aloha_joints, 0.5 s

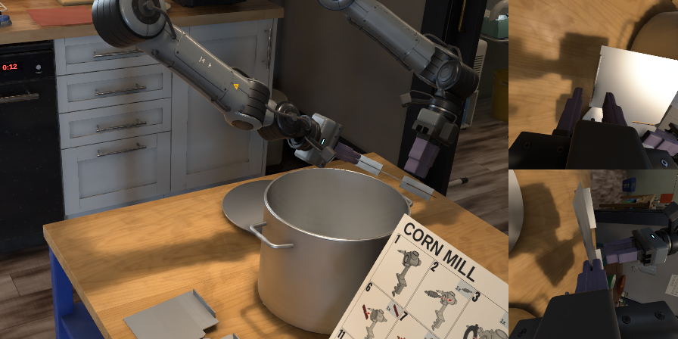R joints 27 20 -93 73 5 2 -65, 348 106 176, 29 82 -49, 3 51 86, 1. L joints 14 -3 38 56 -60 -75 19, 434 228 143, 1 -50 -87, -6 -86 50, 31. Torso joints 751. Base. Camera 1124 -1005 805, -61 65 -45, 70 71 6
[0.253, -0.061, 0.669, 0.969, -1.047, -1.306, 0.330, 0.33, 0.465, 0.352, -1.615, 1.274, 0.083, 0.042, -1.132, 0.02, 0.751, 0.000, 0.000, 0.000]

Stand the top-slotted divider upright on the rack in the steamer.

[0.290, -0.112, 0.825, 1.049, -1.178, -1.460, 0.364, 0.33, 0.646, 0.474, -1.676, 1.493, -0.093, -0.061, -1.201, 0.00, 0.752, 0.000, 0.000, 0.000]
